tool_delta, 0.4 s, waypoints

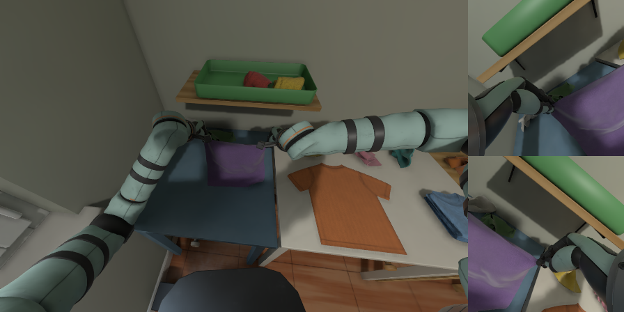R 125 397 385, -17 96 20, 17 -17 97, 0, tips 12 48 100, 18 37 103, 4 43 105. L -101 397 414, 21 96 17, 0 17 -99, 0, tips 12 -38 105, 20 -42 106, 4 -39 105. Base. Head -3 41. Camera 1346, 1 76 65, 100 -1 0

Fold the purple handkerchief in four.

R497517518499500500500t502501499i499497498m500496498 L498483518500500499501t502485494i497511495m500505497 B501500501
